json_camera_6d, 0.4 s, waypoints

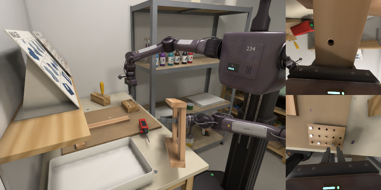R -93 -12 1277, 1 93 36, -60 -28 75, 20. L 103 126 844, -100 -3 7, -7 2 -100, 59. Base. Camera 574, -1 -93 -36
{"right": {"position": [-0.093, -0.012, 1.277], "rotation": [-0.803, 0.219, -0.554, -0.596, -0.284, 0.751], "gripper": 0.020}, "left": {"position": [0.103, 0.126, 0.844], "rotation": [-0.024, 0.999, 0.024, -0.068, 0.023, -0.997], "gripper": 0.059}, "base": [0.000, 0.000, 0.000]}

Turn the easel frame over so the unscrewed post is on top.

{"right": {"position": [-0.093, -0.013, 1.278], "rotation": [-0.803, 0.219, -0.554, -0.596, -0.284, 0.751], "gripper": 0.020}, "left": {"position": [0.106, 0.138, 0.870], "rotation": [0.006, 0.953, 0.303, -0.073, 0.302, -0.950], "gripper": 0.049}, "base": [0.000, 0.000, 0.000]}
